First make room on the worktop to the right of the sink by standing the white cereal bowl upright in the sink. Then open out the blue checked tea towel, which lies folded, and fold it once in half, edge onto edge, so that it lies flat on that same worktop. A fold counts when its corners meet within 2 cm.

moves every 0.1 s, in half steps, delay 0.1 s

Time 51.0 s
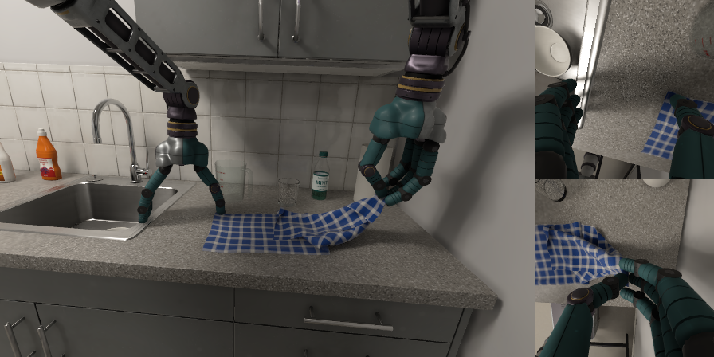C517 R587553399500598522600501497000t500493729i537501730m500519736r463501731e523416302 L438584425496600499597504526200t500616732i537387735m500388735r463387735e404447331

R539558536509504496500 L441502495
R534558538509504496500 L435502495
R528554540507504497500 L432502494
R525544544508504499500 L430500495
R517530545 L433502496
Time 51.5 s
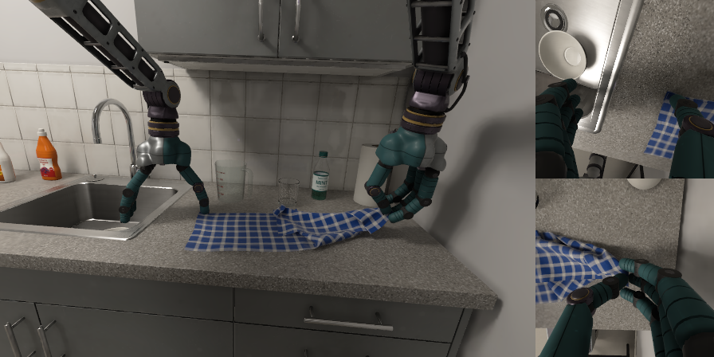C517 R596568409501597526600501494000t500493729i537501730m500519736r463501730e530436308 L424584425496600499597504526199t500615732i537387735m500388735r463387735e396441332

R512520543507502497500 L433500496
R504510546507500497500r500499499 L439502494
R504506544507500497500 L437502494
R504502540 L443502494
R503500532506502498500 L452502494t500496502
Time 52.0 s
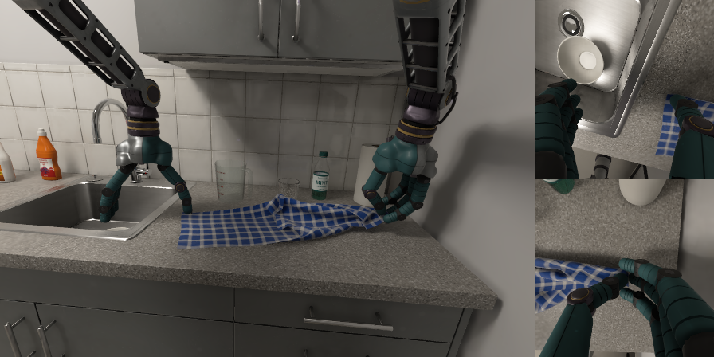C517 R599573420501596528600501494000t500493729i537501730m500519736r463500730e532451311 L410584424496600499597504526200t500616731i537387735m500388735r463387735e388437333

R502498521506502498500 L467502494
hold
hold
Lt500495502
hold
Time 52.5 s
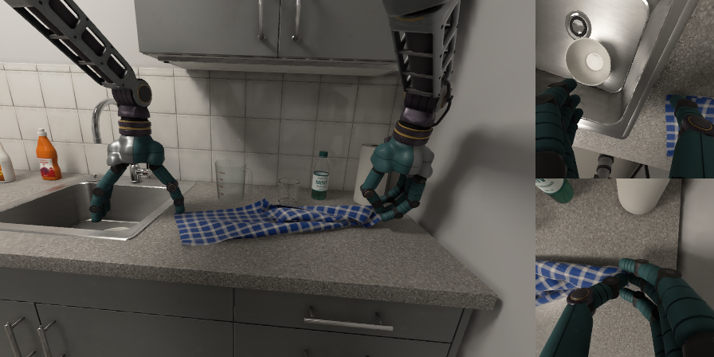C517 R599573423502595530600500493000t500493729i537501730m500519736r463500730e532454312 L407584424496600499596504526200t500616732i537387735m500388735r463387735e386436333

hold
R497494497
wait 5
L495504489
L496506480
L496506469
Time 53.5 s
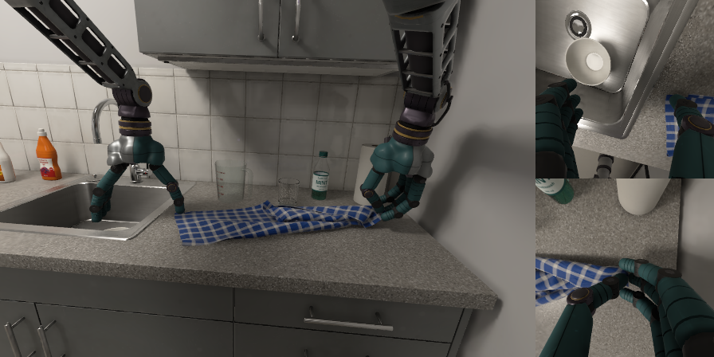C517 R599573423502595531600500493000t500493729i537501730m500519736r463500730e532454312 L407584424496600499596504526199t500615732i537387735m500388735r463387735e386435332

L497506458t500496501
L497504442
L500504428e516472487
L500504419e520470485
L500504418e522472484
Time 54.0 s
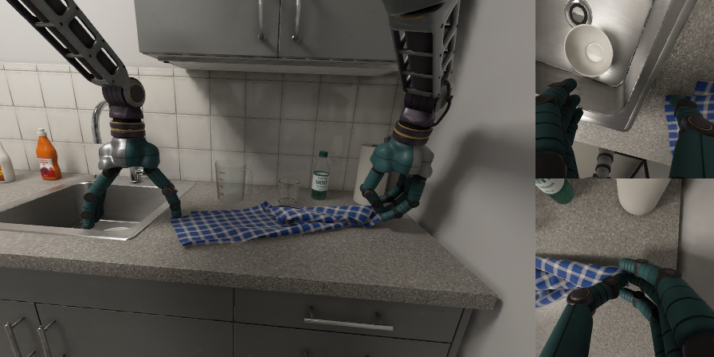C517 R599573423502595530600500493000t500493729i537501730m500519736r463500730e532454312 L407584412497600500596503527199t500615732i537387735m500388735r463387735e386423328

L498504418t500497501e523476483
L498504418e523478483
L500506418t500498501e524480485
L500504418
L500504418
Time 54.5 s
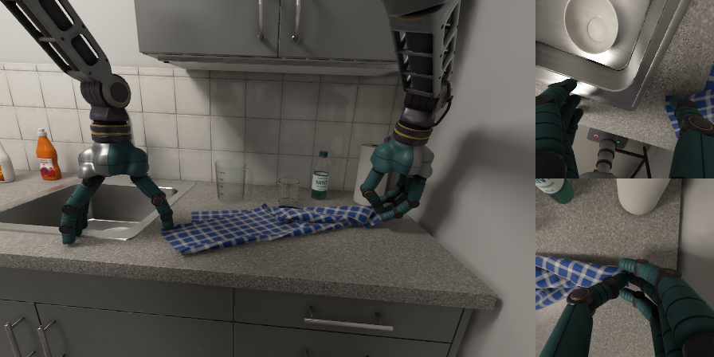C517 R599573423502595530600500493000t500493729i537501730m500519736r463500730e532454312 L408584393497600501596503527199t500615732i537387735m500388735r463387735e386411321

L500506418
L499504420
L498504425
L498504440
L496504456
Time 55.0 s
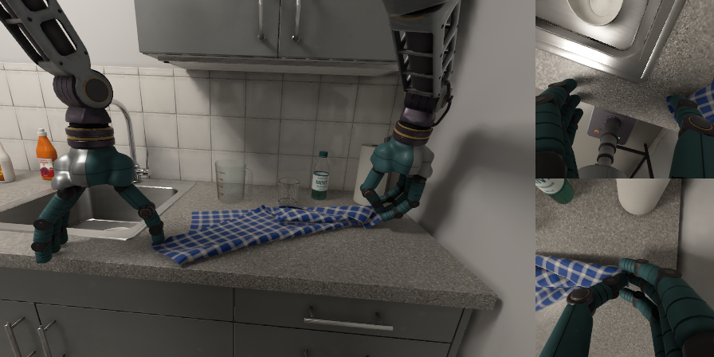C517 R599573423502595530600500493000t500493729i537501730m500519736r463500730e532454312 L408584375497600501596503527200t500616732i537387735m500388735r463387735e389403315

L496504476
hold
hold
Lt500496502
hold
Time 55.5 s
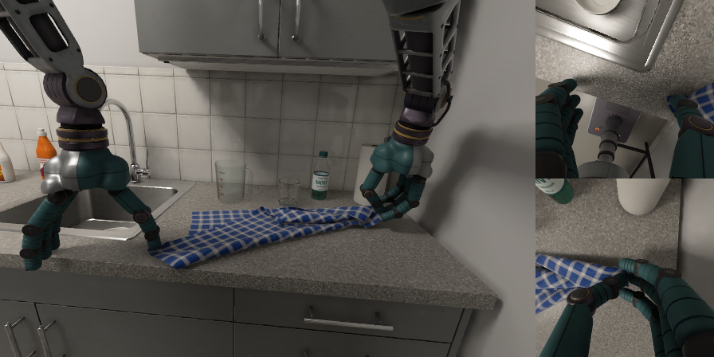C517 R599573423502595531600500493000t500493729i537501730m500519736r463500730e532454312 L409584372497600500596503527200t500616732i537387735m500388735r463387735e389403315

hold
L497490493t500494501i500502500m500502500r500502500
L497474493t500490500i500508500m500508500r500508500
L502456499t500488500i500511500m500511500r500512500e512488488
L508446509498506505500t500491499i500511499m500511499r500511499
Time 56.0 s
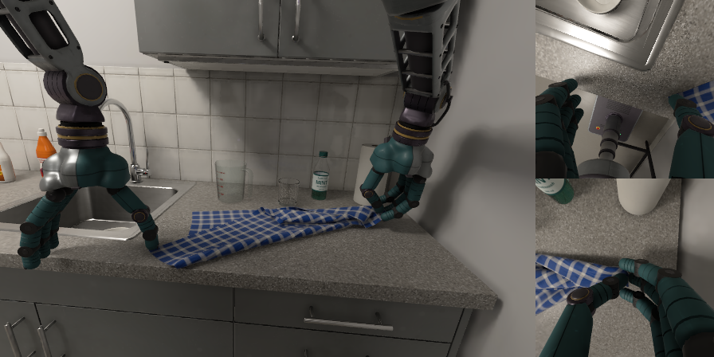C517 R599573423502595531600500493000t500493729i537501730m500519736r463500730e532454312 L408581371495600499596505526187t500609733i537393735m500393735r463393735e389400313

L518454521499518503500t500494499i500511499m500510499r500511499
L524472531498530501500t500495500i500511500m500511500r500511500
L529490538497536499500t500495500i500512500m500512500r500513500
L536496543499538498500t500493500i500513500m500513500r500513500
L536498543499538498500t500492500i500512500m500512500r500512500
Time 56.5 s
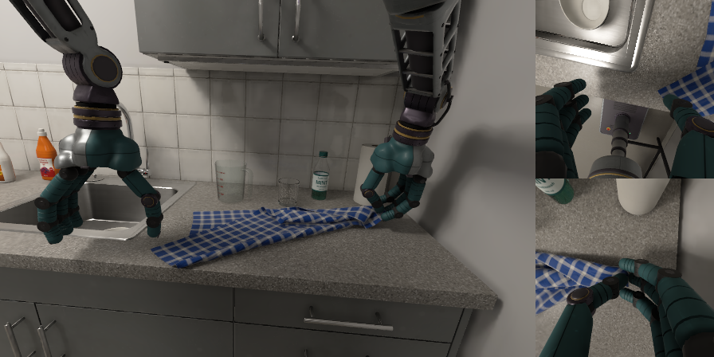C517 R599573423502595531600500493000t500493729i537501730m500519736r463500730e531454312 L414574379494600498600506505160t500599732i537411734m500411735r463412734e389402314

L538496543501538497500t500491499i500512500m500512500r500513500
L536496543501536497500t500491499i500513500m500512500r500513500
L536498543501536497500t500490499i500512500m500512500r500513500
L535498546501536497500t500490500i500512500m500512500r500513500
L536498543500538496500t500489500i500512500m500512500r500512500
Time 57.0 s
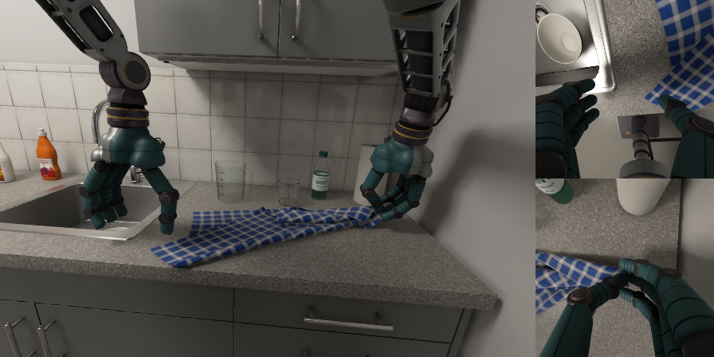C517 R599573423502595531600500493000t500493729i537501730m500519736r463500730e531453312 L424574390494600499596505472129t500586731i537429734m500429734r463431734e389410320

L534498544502536495500t500488500i500512500m500512500r500512500e493548529
L536498543503536497500t500488500i500512500m500512500r500512500e495550528
L536498543501536497500t500488500i500512500m500512500r500512500e501552528
L538498543501536497500t500488500i500510500m500510500r500505500
L537498545500536496500t500488500i500505500m500505500r500505500
